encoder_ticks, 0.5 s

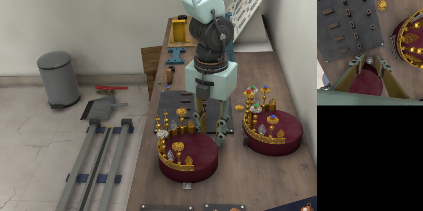R joints -30 54 108 0 17 -35, 668 370 25, 0 0 -100, 91 -42 0, 42. Torso joints 229. Camera 657 -476 730, -13 81 -57, 99 11 -8
1705,2668,3279,2047,2245,1654,42,229

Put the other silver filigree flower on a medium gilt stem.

1705,2669,3279,2048,2245,1652,0,229
